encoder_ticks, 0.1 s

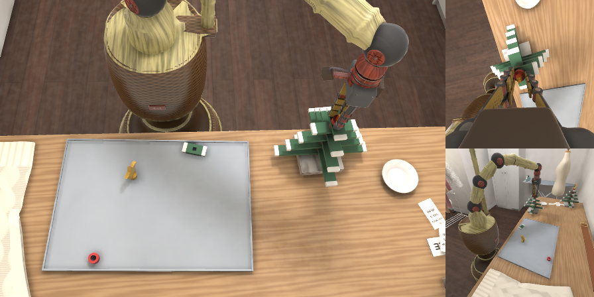R joints -50 25 15 66 -1 75 -30, 468 524 230, 1 -1 -100, 98 -17 1, 25. Torso joints 148. Base. Camera 955 174 1080, -43 5 -90, 3 100 4
1476,2328,2214,2797,2042,2899,1712,25,148,0,0,2048

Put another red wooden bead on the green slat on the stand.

1476,2328,2214,2797,2041,2899,1712,38,148,0,0,2048
